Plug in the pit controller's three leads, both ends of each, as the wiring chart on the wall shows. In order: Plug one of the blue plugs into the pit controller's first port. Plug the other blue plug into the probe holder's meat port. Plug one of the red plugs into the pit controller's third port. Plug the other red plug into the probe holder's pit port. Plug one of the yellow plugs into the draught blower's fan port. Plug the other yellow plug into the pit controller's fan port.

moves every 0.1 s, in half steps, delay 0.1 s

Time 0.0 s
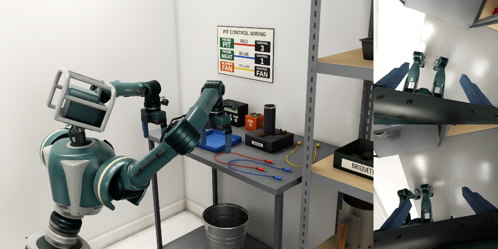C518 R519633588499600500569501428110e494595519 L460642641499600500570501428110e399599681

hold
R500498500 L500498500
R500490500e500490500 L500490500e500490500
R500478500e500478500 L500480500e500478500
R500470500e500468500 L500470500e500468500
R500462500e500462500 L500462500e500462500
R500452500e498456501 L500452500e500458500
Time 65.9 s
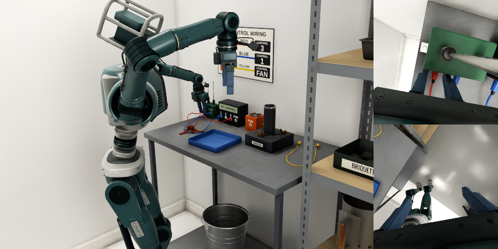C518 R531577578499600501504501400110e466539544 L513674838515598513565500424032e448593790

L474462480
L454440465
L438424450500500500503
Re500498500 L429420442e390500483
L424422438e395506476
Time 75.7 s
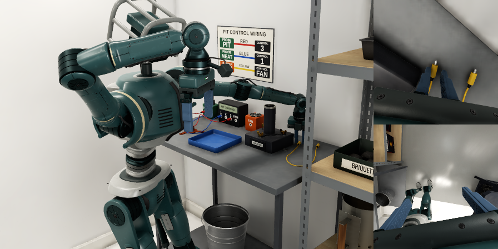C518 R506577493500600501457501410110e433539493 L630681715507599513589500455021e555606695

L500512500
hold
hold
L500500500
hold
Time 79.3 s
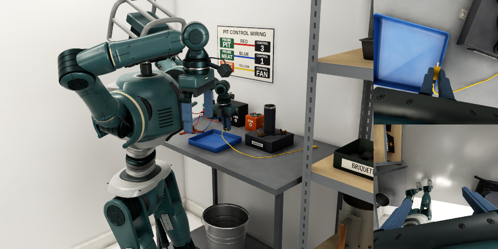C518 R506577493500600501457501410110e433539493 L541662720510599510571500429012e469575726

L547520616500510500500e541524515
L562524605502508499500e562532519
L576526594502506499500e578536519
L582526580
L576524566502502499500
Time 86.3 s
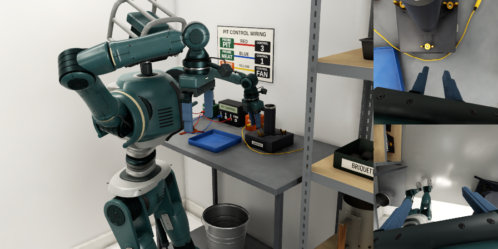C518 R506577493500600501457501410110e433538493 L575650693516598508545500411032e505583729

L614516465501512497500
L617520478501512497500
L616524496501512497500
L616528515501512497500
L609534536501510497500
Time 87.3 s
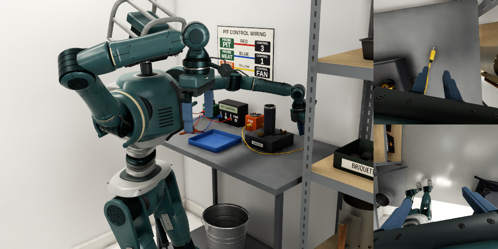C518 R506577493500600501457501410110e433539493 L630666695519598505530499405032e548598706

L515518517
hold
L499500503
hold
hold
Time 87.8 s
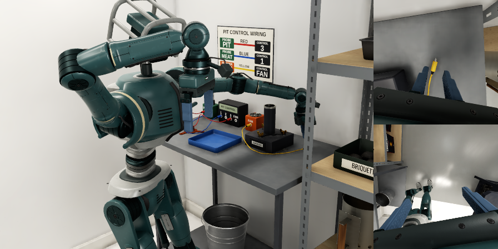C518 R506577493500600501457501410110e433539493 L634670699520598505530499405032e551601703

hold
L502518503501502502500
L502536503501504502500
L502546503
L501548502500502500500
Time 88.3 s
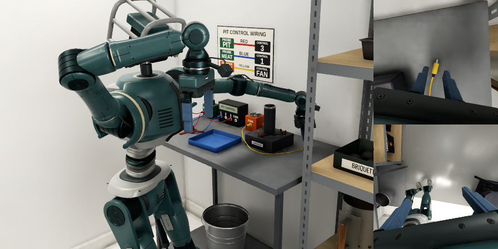C518 R506577493500600501457501410110e433539493 L634675700519598506528500404032e551602701

L500540500
L500530500
L500516500
hold
hold
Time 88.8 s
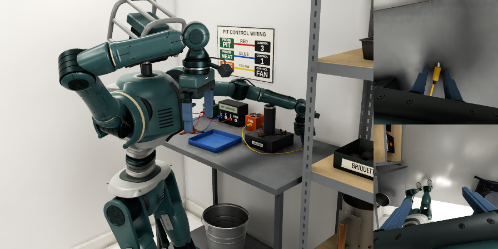C518 R506577493500600501457501410110e433539493 L634683700519598506528500404032e553606698

L500500500500500500468
hold
hold
hold
hold
hold
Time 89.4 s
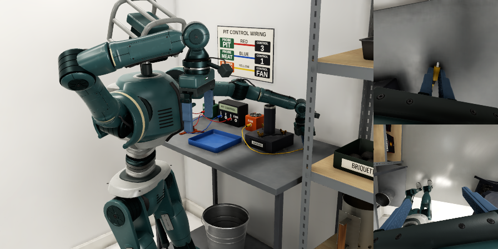C518 R506577493500600501457501410110e433539493 L634683700519598506527500404012e553606698

hold
hold
L492482495
L481462488
L464438479
L449426469
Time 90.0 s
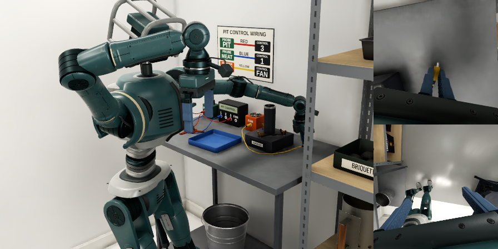C518 R506577493500600501457501410110e433539493 L632678698519598506528500404012e551604702

L433424458
L418430448501498502500
L404436452501494502500
L395446464500492500500
L387456481498490501500
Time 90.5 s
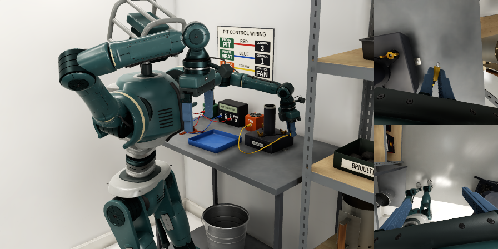C518 R506577493500600501457501410110e433539493 L611659686519598507530501405012e537595716

L380466497499488503500
L381472514499488503500
L383476530499488503500
L393484554499488503500e386468530
L406492576501488502500e376470522
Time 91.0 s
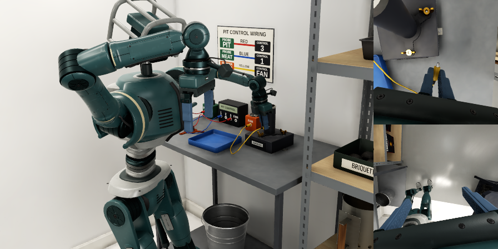C518 R506577493500600501457501410110e433539493 L579650689519598508540500408012e513585728

L414496590498488501500e373470510
L422498597498488501500e381474498
L436502605500488500500e397482491
L449508614501488502500e418488488
L461512618501488502500e440494489
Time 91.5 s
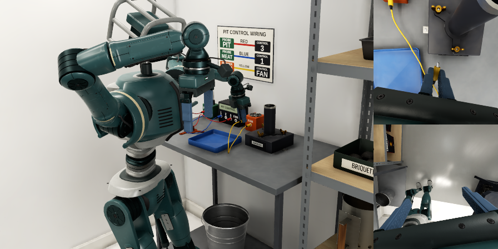C518 R506577493500600501457501410110e433539493 L558650714518598510550500413012e481578729

L468514619500488500500e457500490
L470518618500488500500e468504493
L470522618500488500500e482510497
L471530617502488499500e496514500
L474538613502488499500e505522504
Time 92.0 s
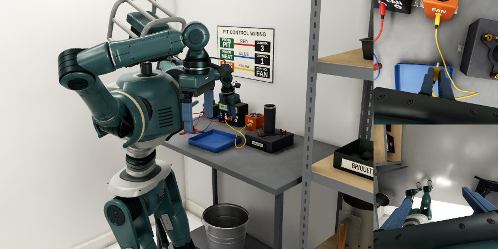C518 R506577493500600501457501410110e433539493 L549655747516598511559499420012e470579727

L481544613500492500500e522532510
L490548608500494500500e532538511
L508550593e547542512
L524546576
L532534555
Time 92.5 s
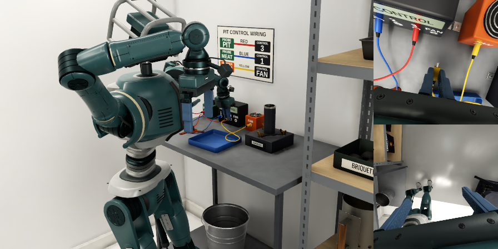C518 R506577493500600501457501410110e433539493 L546667775515598512564499423012e477588730

L529524537
L517512518
L508502505
hold
hold
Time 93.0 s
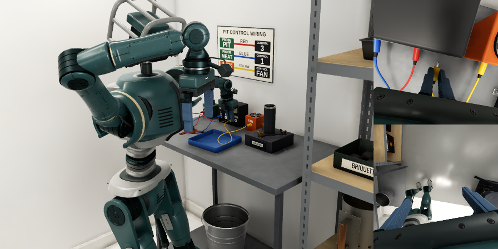C518 R506577493500600501457501410110e433539493 L550672782515598513564500423012e487593731

hold
L500500500
L500504504
L502510511500498500500
L504514514
L505514516
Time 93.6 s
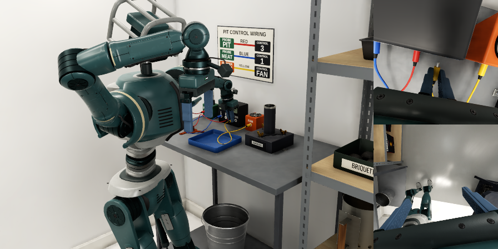C518 R506577493500600501457501410110e433539493 L551673783515598513565500424012e488594731

L509508516
L510502513
L510500508
L510500508
L511498507
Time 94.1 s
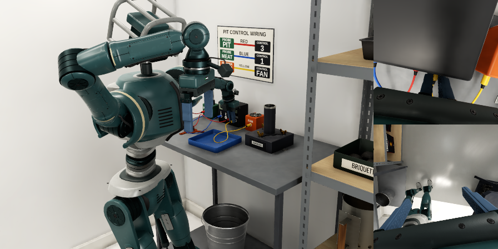C518 R506577493500600501457501410110e433539493 L553675787515598513565500424012e494596731

L512498509
L513498511
L516498511
L518498515
L521498516
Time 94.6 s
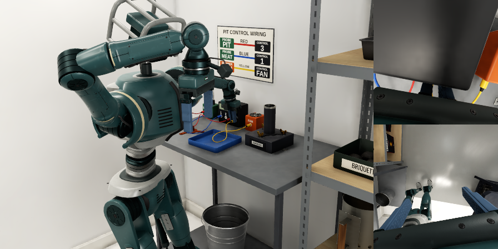C518 R506577492500600501457501410110e433539493 L554675788513598511565500424012e498597730

L518498515
hold
L516500511
L511500507
L506500503
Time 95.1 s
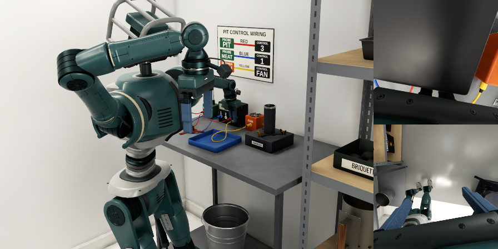C518 R506577492500600501457501410110e433539493 L554675788512599511565500424012e500598730

L503500501
L499498498
hold
hold
hold
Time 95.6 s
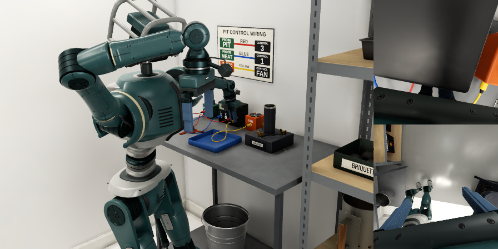C518 R506577493500600501457501410110e433539493 L555675788515598513565500424012e497597731

L502496499500500500520
hold
L500494500
L497494499
L491484493
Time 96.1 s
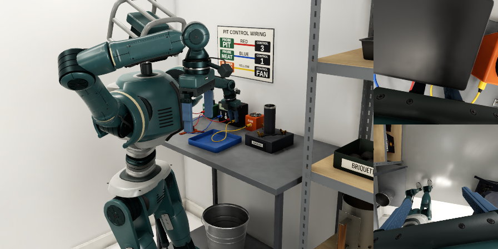C518 R506577493500600501457501410110e433539493 L555674788515598513565500424032e497597730

L482468485498500501507
L470446476
L460430468500500500530
L452422461
L448426459500500500540
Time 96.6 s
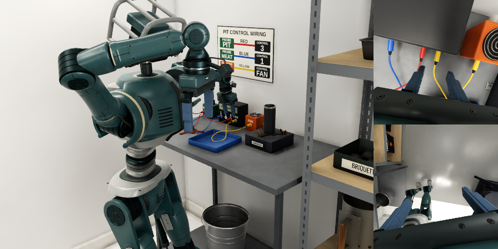C518 R506577493500600501457501410110e433539493 L547661782515598513565500424052e485590731

L451436459
L458448464498500501525
L468462473
L477474481
L487488489
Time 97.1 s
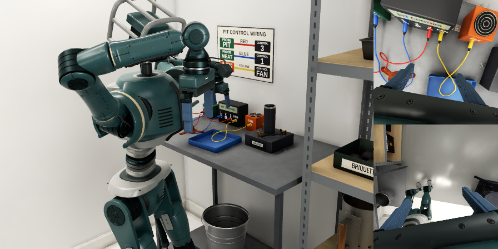C518 R506577493500600501457501410110e433539493 L536646773514598513565501424090e467580726

hold
hold
hold
hold
hold
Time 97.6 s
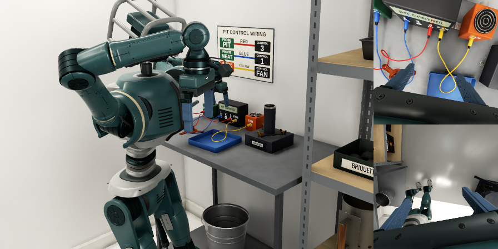C518 R506577493500600501457501410110e433539493 L535645772514598512565500424090e465579726

hold
hold
hold
hold
hold
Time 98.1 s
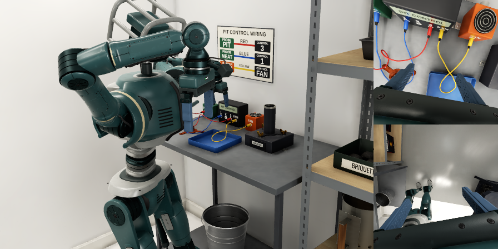C518 R506577493500600501457501410110e433539493 L535645772514598512565500424090e465579726

done
